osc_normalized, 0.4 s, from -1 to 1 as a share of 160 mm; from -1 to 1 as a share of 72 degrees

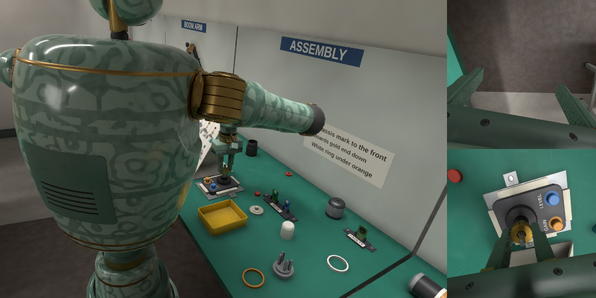R 387 -195 82, 0 0 -100, -67 74 0, 30. L 401 400 180, 0 1 -100, -42 91 1, 110. Base. Camera -535 -384 623, 88 19 -44, 25 -97 8

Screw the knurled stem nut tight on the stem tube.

[0.000, 0.000, 0.000, -0.002, -0.004, -0.463, 0.66, 0.000, 0.000, 0.000, 0.000, 0.000, 0.000, -1.00, 0.000, 0.000, 0.000]
